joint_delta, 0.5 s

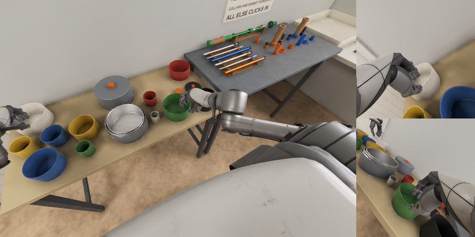R joints -9 59 -26 139 9 -43 43, 476 -272 96, 34 15 -93, 86 36 37, 24, tips 15 30 134, 25 71 135, 7 70 135, -11 71 131. L joints 49 69 -77 99 2 -41 99, 732 376 99, 37 3 -93, -93 -8 -37, 23, tips 15 -31 134, 25 -71 135, 7 -71 135, -12 -71 131. Torso joints 736. Base. Camera 118 -34 623, 50 -27 -82, -47 -88 0

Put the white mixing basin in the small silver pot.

R500500500500500500500501t500500500i500500500m500500500r500500500 L506500491488494510509501t500500500i500500500m500500500r500500500 B500500500
